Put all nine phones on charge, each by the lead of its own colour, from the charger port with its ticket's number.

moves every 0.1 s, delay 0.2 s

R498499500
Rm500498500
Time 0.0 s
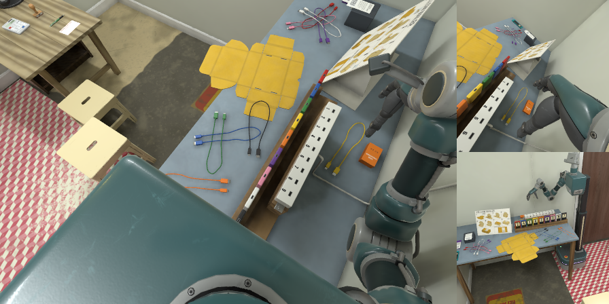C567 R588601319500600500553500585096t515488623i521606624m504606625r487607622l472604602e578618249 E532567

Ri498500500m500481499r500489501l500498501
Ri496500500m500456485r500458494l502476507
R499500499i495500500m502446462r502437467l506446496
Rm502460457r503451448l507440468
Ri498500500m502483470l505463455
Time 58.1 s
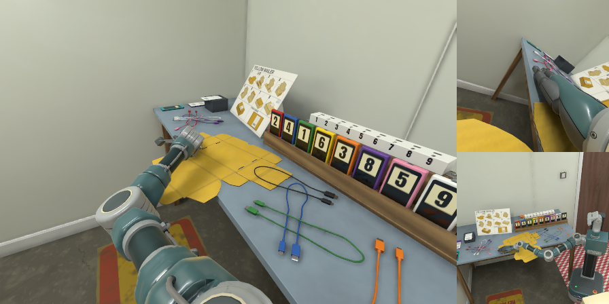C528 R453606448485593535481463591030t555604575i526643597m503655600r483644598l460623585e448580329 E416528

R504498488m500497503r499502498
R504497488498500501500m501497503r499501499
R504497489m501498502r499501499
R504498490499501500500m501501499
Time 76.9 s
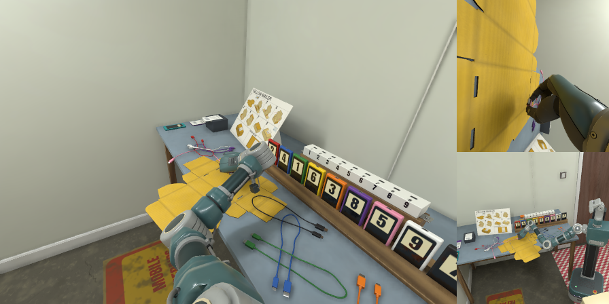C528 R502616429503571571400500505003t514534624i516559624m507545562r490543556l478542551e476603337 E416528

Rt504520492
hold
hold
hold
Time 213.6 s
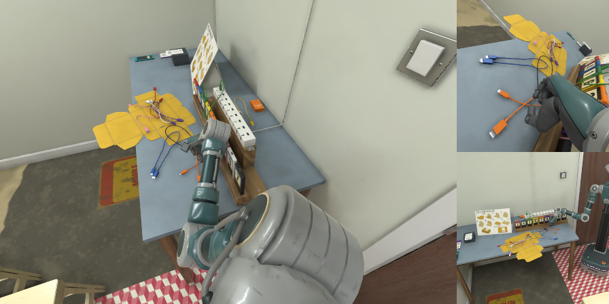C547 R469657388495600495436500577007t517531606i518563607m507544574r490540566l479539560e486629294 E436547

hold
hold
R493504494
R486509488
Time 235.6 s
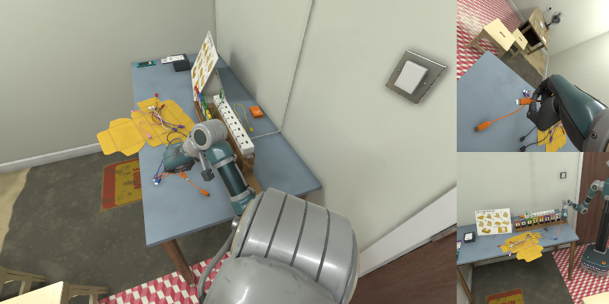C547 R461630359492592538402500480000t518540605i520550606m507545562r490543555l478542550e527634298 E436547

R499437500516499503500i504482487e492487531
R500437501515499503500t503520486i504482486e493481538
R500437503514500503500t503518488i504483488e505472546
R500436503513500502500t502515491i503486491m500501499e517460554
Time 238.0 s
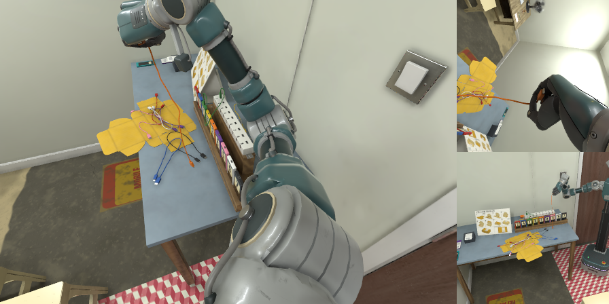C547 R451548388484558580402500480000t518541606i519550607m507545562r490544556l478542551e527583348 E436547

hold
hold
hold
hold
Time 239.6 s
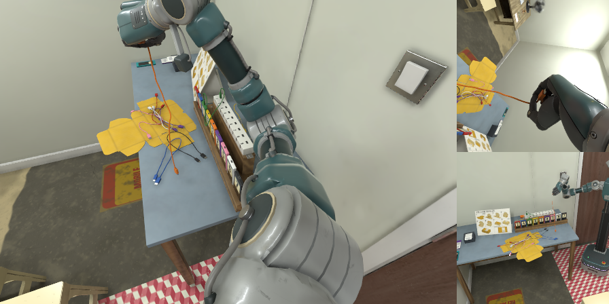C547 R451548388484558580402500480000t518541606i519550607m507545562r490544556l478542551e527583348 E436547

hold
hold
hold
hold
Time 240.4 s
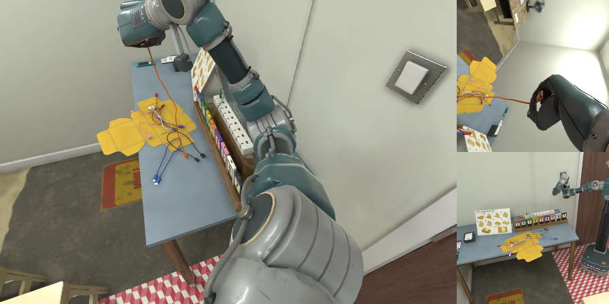C547 R451548388484558580402500480000t518541606i519550607m507545562r490544556l478542551e527583348 E436547

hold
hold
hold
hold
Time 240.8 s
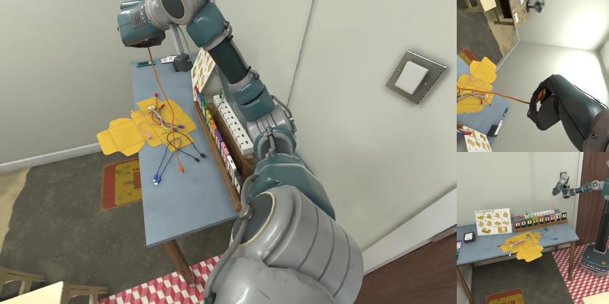C547 R451548388484558580402500480000t518541606i519550607m507545562r490544556l478542551e527583348 E436547

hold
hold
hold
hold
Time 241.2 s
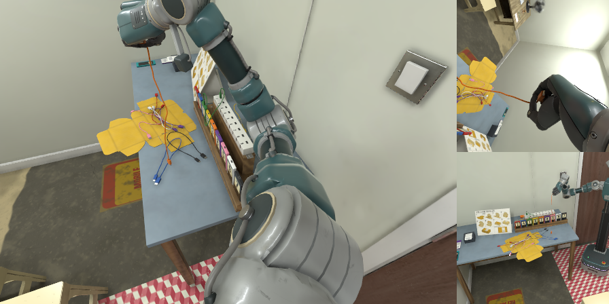C547 R451548388484558580402500480000t518541606i519550607m507545562r490544556l478542551e527583348 E436547

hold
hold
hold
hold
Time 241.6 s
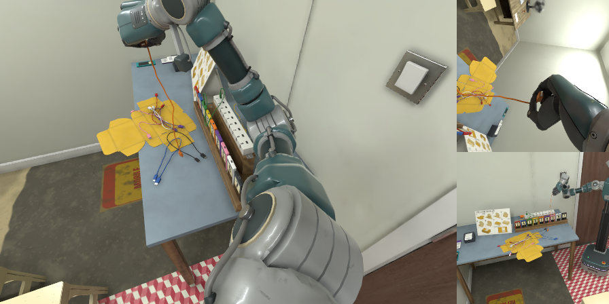C547 R451548388484558580402500480000t518541606i519550607m507545562r490544556l478542551e527583348 E436547

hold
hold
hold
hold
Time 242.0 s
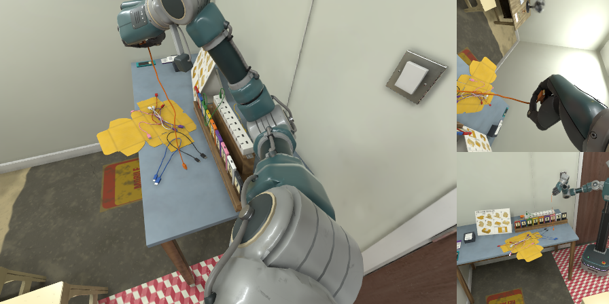C547 R451548388484558580402500480000t518541606i519550607m507545562r490544556l478542551e527583348 E436547

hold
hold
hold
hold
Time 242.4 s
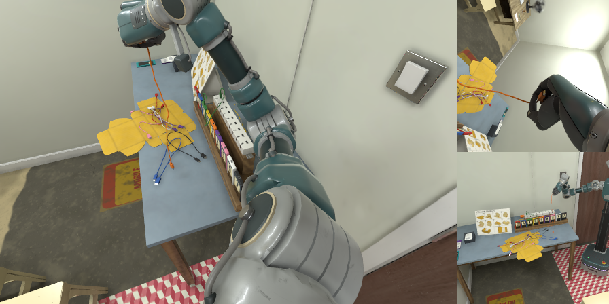C547 R451548388484558580402500480000t518541606i519550607m507545562r490544556l478542551e527583348 E436547

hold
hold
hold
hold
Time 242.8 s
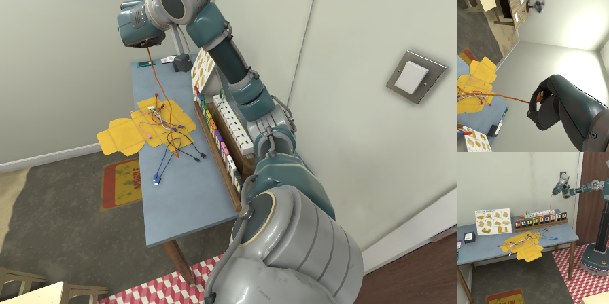C547 R451548388484558580402500480000t518541606i519550607m507545562r490544556l478542551e527583348 E436547

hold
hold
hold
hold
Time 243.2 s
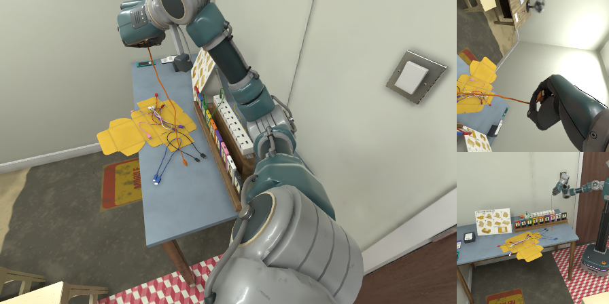C547 R451548388484558580402500480000t518541606i519550607m507545562r490544556l478542551e527583348 E436547

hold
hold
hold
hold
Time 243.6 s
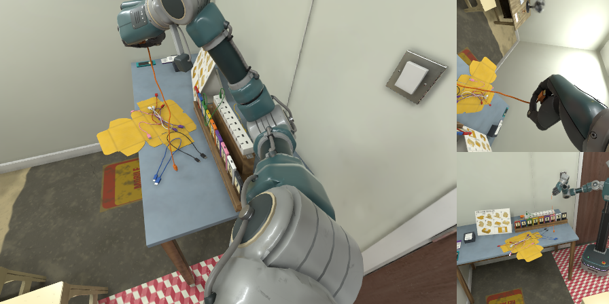C547 R451548388484558580402500480000t518541606i519550607m507545562r490544556l478542551e527583348 E436547

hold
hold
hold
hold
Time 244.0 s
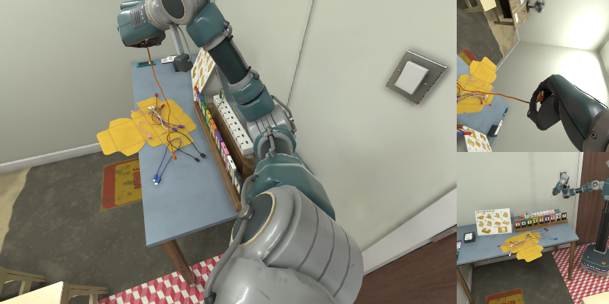C547 R451548388484558580402500480000t518541606i519550607m507545562r490544556l478542551e527583348 E436547

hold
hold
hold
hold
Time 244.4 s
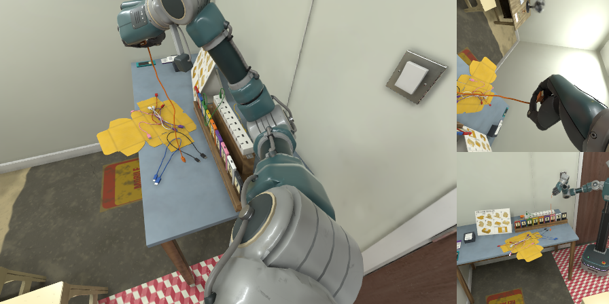C547 R451548388484558580402500480000t518541606i519550607m507545562r490544556l478542551e527583348 E436547

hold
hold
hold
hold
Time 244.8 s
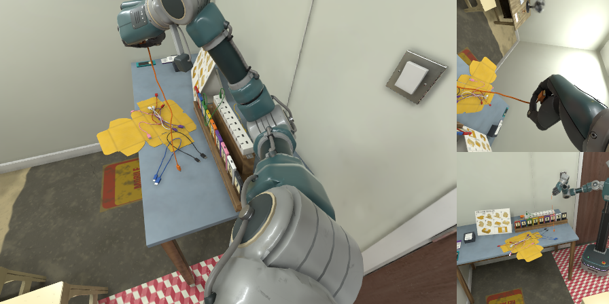C547 R451548388484558580402500480000t518541606i519550607m507545562r490544556l478542551e527583348 E436547

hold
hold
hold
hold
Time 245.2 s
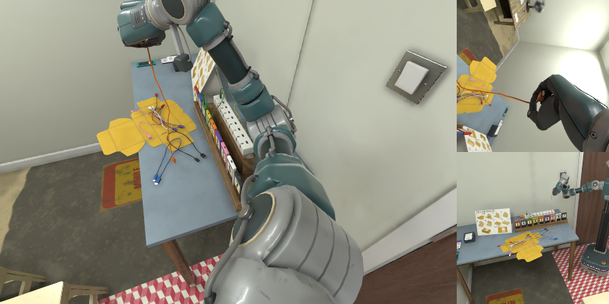C547 R451548388484558580402500480000t518541606i519550607m507545562r490544556l478542551e527583348 E436547

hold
R495499487
R489499476499501500500
R483499464498503500500e487496503
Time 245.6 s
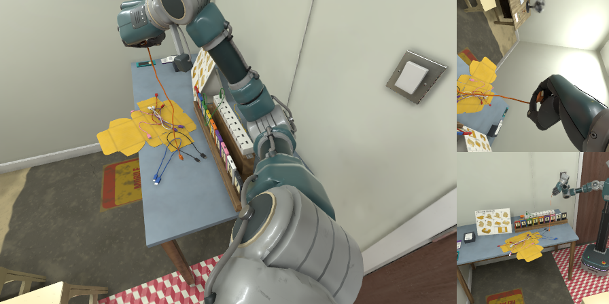C547 R450548388484558580402500480000t518541606i519550607m507545562r490544556l478542551e527583348 E436547

R479502457497504500500e481496503
R478514454496505499500e479502501
R481528458494507499500
R497542475492509499500
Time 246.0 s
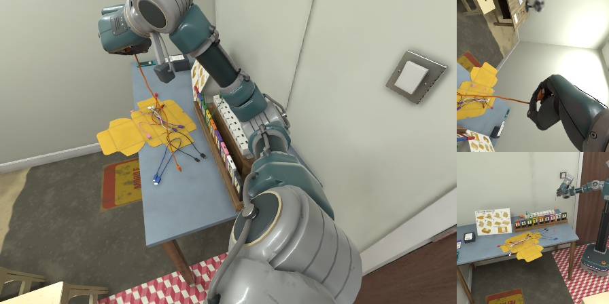C547 R444549375486560579401500483000t518541606i519550607m507545562r490544556l478542551e522582349 E436547

R515550494490511500500
R533549508489512500500e536532482
R543544513489512500500e535535477
R545541514490512500500
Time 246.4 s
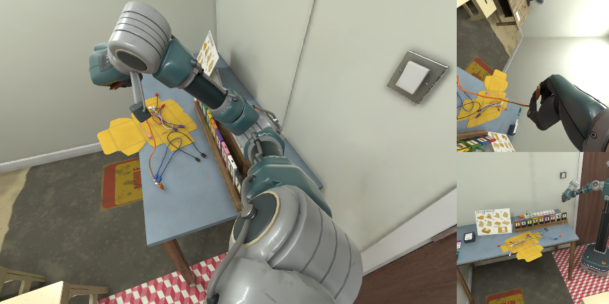C547 R445568366498569572400500498000t518541606i519550607m507545562r490544556l478542551e527592345 E436547

R544542514490513501500
R544542512490513501500
R544544508490512501500
R540546499490513502500
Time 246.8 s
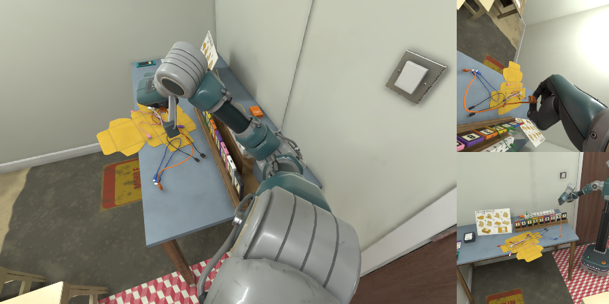C547 R461584371508578562401499513000t518541606i519550607m507545562r490544556l478542551e536603336 E436547

R536549489490513503500
R531549478491513503500e514534446
R526549471491513503500e512531442
R519550467492513503500
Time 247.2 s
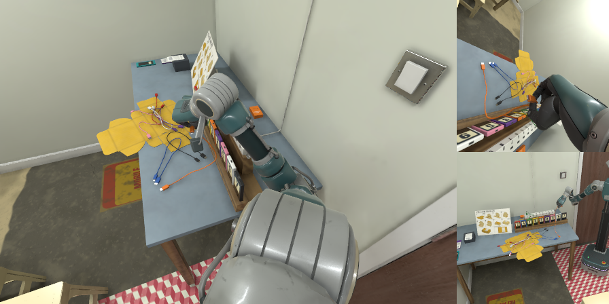C547 R479606370515588545406499533000t518541606i519550607m507545562r490544556l478542551e547622312 E436547

R512551466493514503500
R503553467495514502500
R494555469496514502500
R484556473498514501500e504504459
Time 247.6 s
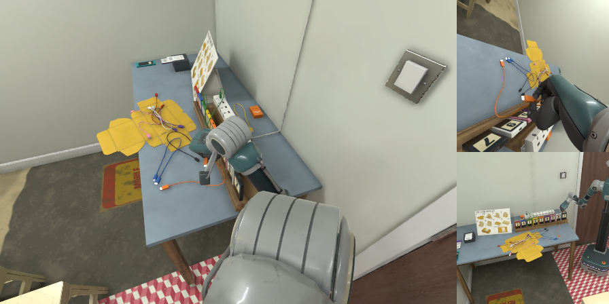C547 R487627357519593532414500551000t518541606i519550607m507545562r490544556l478542551e550631287 E436547

R476555476499514501500e512496483
R470553479500512500500e506497498
R466551482500510500500e490504501
R461544485500508500500e480508506
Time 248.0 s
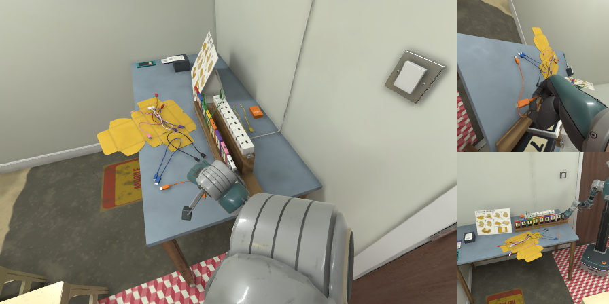C547 R482648348522594526424500565000t518541606i519550607m507545562r490544556l478542551e552632276 E436547

R461537488500506500500e476508509
R465529491e477507510
R470524493500502501500e482505514
R477518495500502501500e485503512
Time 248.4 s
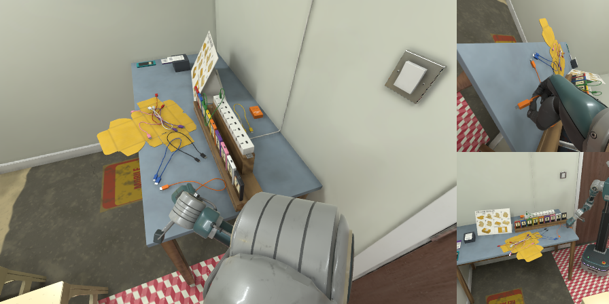C547 R465669340526594523433501575000t518541606i519550607m507545562r490544556l478542551e543635279 E436547

R483513497t504521485r500499500
R491507497t502513490i503489490m500499503r500499501l501499501
R497502498t501499499i500505498r500497504l501498505
Rt500486500i498517501m499499509r500499506
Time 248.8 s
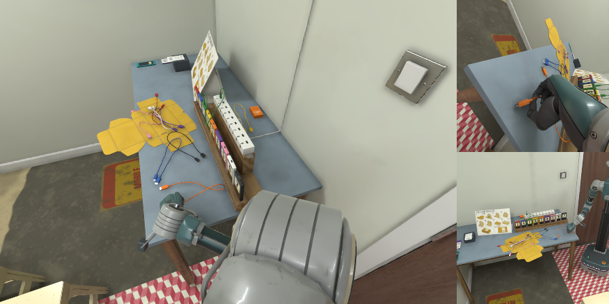C547 R456676339526594522435500576000t518541606i519550607m507545562r490543556l478542551e537636281 E436547

Ri498517502m500499506r500499505
Rt499487502m500500503l500500502
R500499499t499494501m500500504r500500502l500500502
Rr500500502
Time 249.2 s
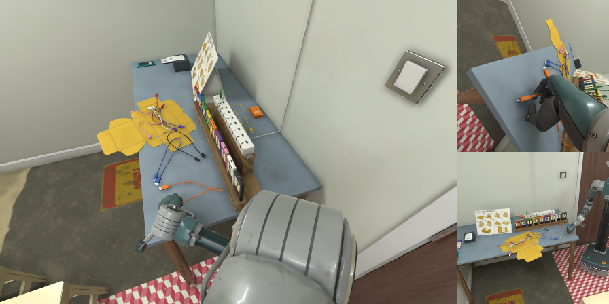C547 R456676339526594522435500576011t518529606i518566608m506544570r490541562l478540556e538636281 E436547

Rr500500502l500500502
Rr500500502
hold
Rr500499501l501499501
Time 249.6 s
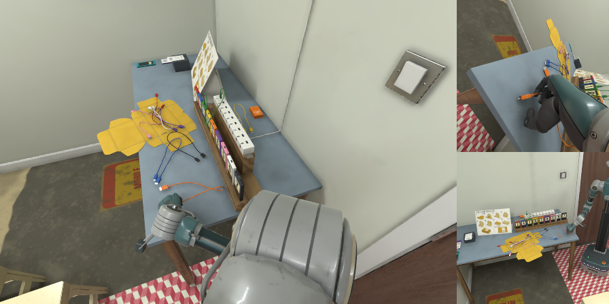C547 R456676339526594522435500576016t517525607i517568608m506544574r490541564l478540558e537636281 E436547

Rr500499501
hold
hold
R500489500
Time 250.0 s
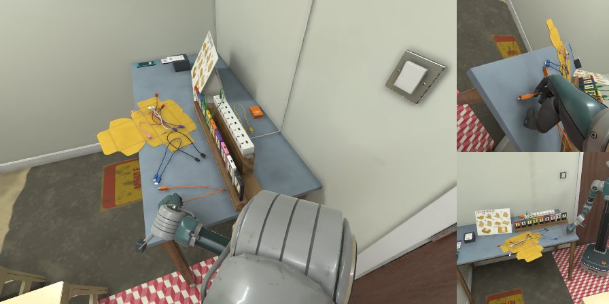C547 R456676339526594522435500576016t517525607i517568608m506544574r490540566l479539560e537636281 E436547

R500478502
R497469510
R493466518
R491466524
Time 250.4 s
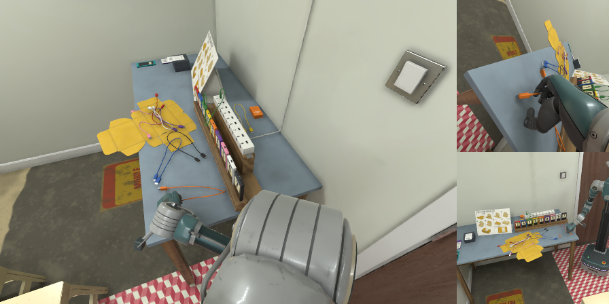C547 R456671339526594522435500576016t517525607i517568608m506544574r490540566l479539560e536636283 E436547

R491470524
R492475521
R494481516
R497489509
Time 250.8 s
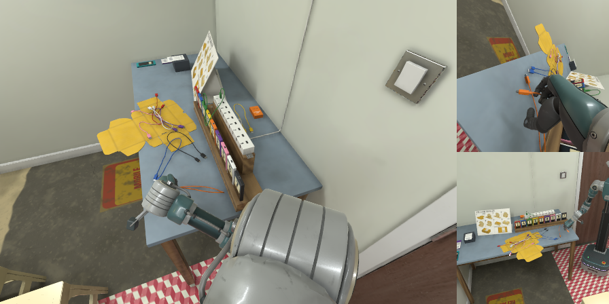C547 R452657349526594522435500576016t517525607i517568608m506544574r490540566l479539560e529636292 E436547

hold
hold
hold
hold
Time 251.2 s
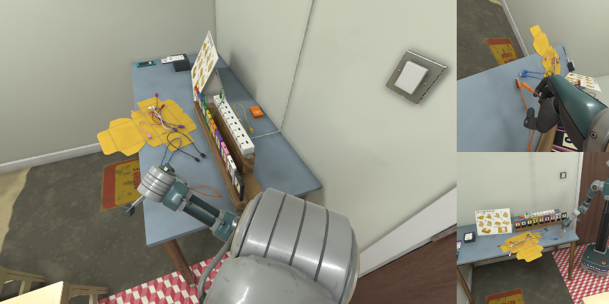C547 R451654353526594522435500576016t517525607i517568608m506544574r490540566l479539560e527635294 E436547

R500499499
hold
hold
hold
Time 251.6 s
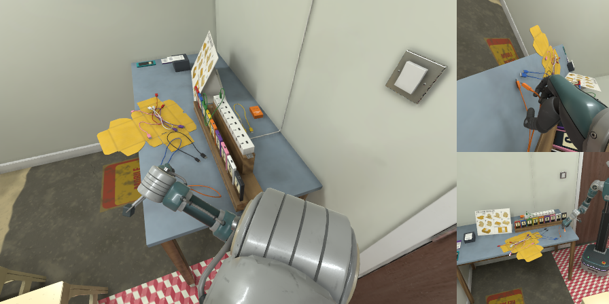C547 R451654353526594522435500576016t517525607i517568608m506544574r490540566l479539560e527635294 E436547

hold
hold
hold
hold
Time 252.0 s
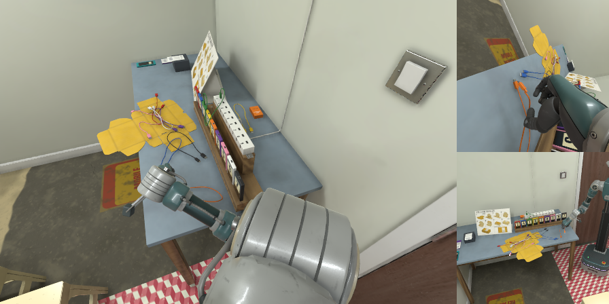C547 R451654353526594522435500576016t517525607i517568608m506544574r490540566l479539560e527635294 E436547

R502501502497504504500t501502500i500497500
R504502506493509509500t501505500i500495500
R506503510490513515500
R507505513489516519500
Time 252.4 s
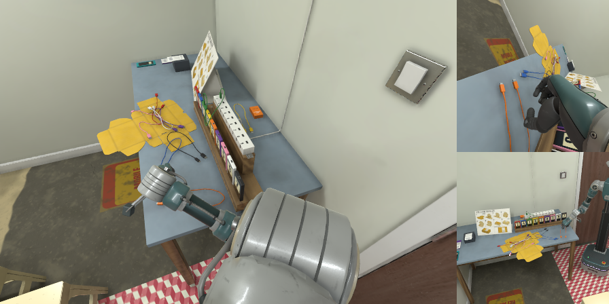C547 R451654353523596518438500578014t517526607i517567608m506544574r490540566l479539560e526636293 E436547

R509507515488519523500t500499499i501497499
R511508516488520525500t500506497i501491496m500500498r500500498l500500498e507502488
R511507516490520526500t500501500i500499500m500500501r500501500l501500500e516500492
R510509514493519525500t501505498i501496498m500500499r500500499l500500499e522498494
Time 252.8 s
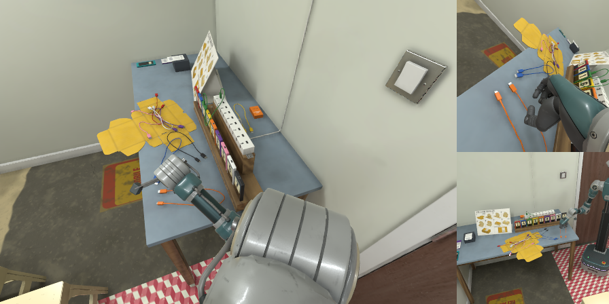C547 R453657359496600499458500591008t518529606i518562608m506544574r490540566l479539560e527637287 E436547

R504514509495516521500t500498501i499504501m500500501r500500501l500500501e518499491
R499520505497512517500e514499492
R494522501499508510500e507500494
R493521499500504505500i500502501e504499499
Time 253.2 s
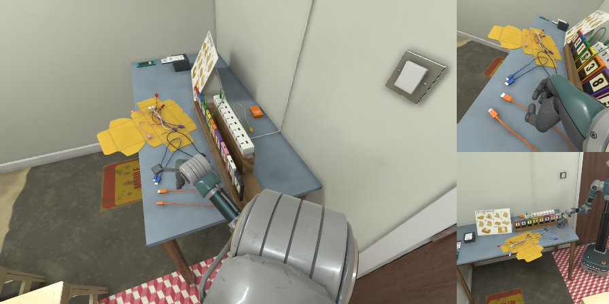C547 R454662364463593493482501598004t518533605i518560607m506544574r490540566l479539559e534637284 E436547

R495513499e502499502
hold
hold
hold
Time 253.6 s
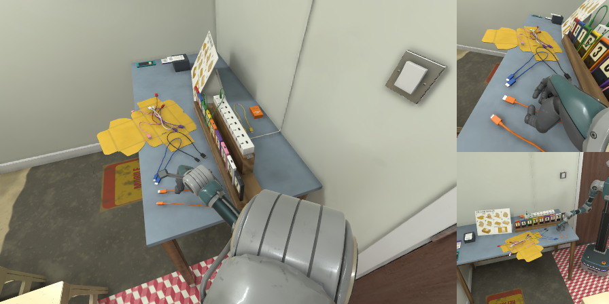C547 R451669364456590494487500599007t518531606i518563608m506544574r490540566l479539560e535636284 E436547

hold
R491505498500500499500
R482511497e490501506
R478517497e491500510
R481519497501500499500e490500507
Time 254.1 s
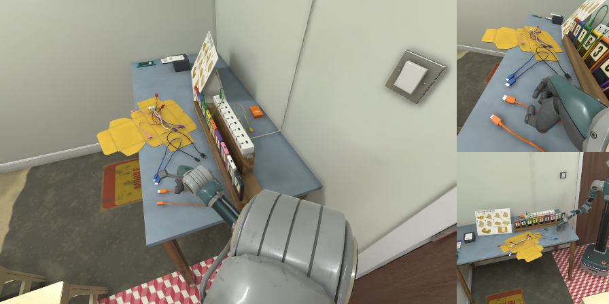C547 R449670364457590494487500599007t518531606i518563608m506544574r490540566l479539560e532637285 E436547

R488518498e490501502
R495515498e494501499
R500508498e498501500
R501504498
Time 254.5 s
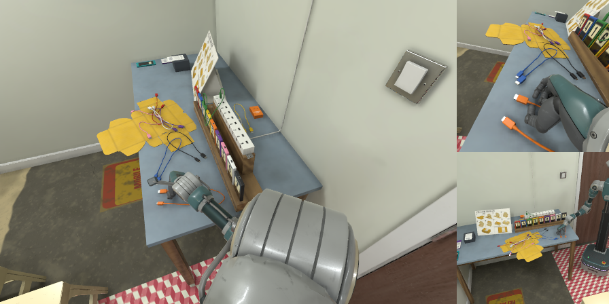C547 R443677363458591495487500599007t518531606i518563608m506544574r490540566l479539560e530637286 E436547

Rt499504501i500496501
hold
Ri500495500
Rt499502500i500495500
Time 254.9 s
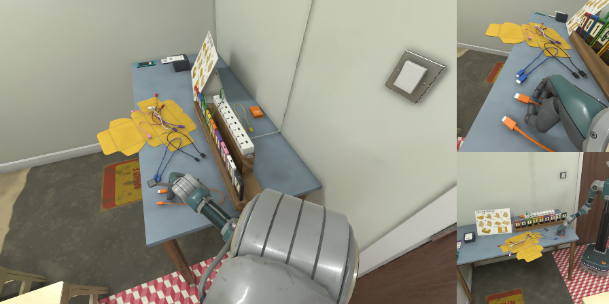C547 R442678364457590495487499599006t518532606i518563608m506544574r490540566l479539560e529637286 E436547

Rt499502500i500495500
Ri500495500
Rt499502501i500496501
Rt499503501i500496501
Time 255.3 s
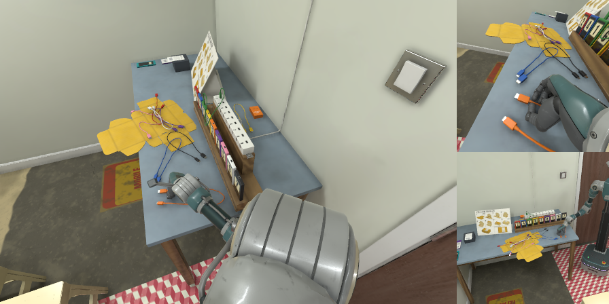C547 R442678364457590495487499599000t518536606i519556607m506543574r490540566l479539560e529637286 E436547

Ri500497500
Rt499503500i500499500
Rt500502498i501497498
Rt500503498i501495498m500500498r500500498l500500498
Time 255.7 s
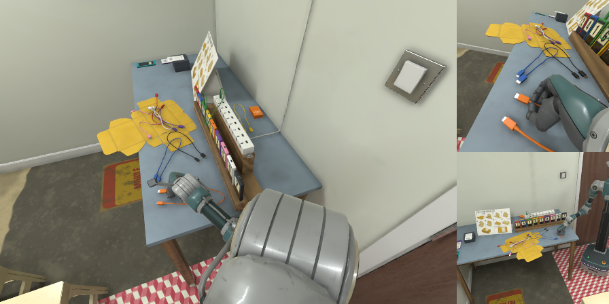C547 R442678364457590495487499599000t518537606i519553608m506543574r490540566l479539560e529637286 E436547

Rm500500497r500500497
Rm500500497r500500497l501500497
Rt500504498i501495497m500500497r500500497
Rt500505498m500500497r500500497l501501498
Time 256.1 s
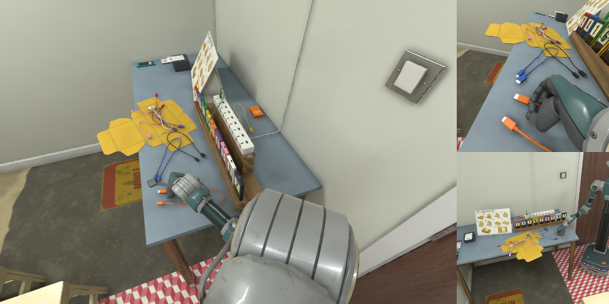C547 R442678364457590495487499599000t518537606i519552608m506544572r490540564l478539558e529637286 E436547

hold
Rt500507497i501494496m500500497r500501498l500501498
Ri501493496m500500498
Rt500508497i501492496
Rt500508496
Rt500509496i501491495
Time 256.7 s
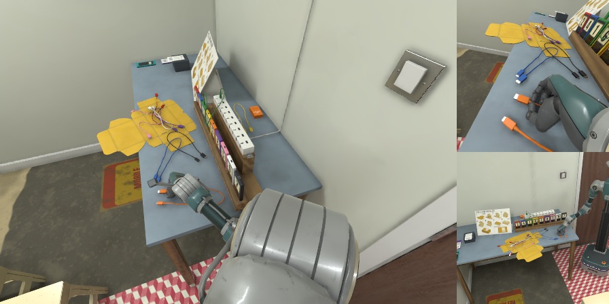C547 R442678364458590495487499599000t519537606i520552607m506544567r490541560l479540554e529637286 E436547

hold
Rt500510495i501490494
R501504498
Rt501511495i501489493m500501499r500501499l500500499
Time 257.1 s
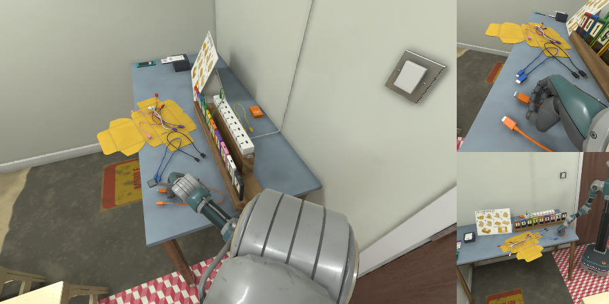C547 R442678364458590495487499599000t518537605i521552608m507544567r490541560l479540554e529637286 E436547

Rt501512494
Ri502488492r499501498
Rt502513493m500500499l500501499
R502498499i503487492
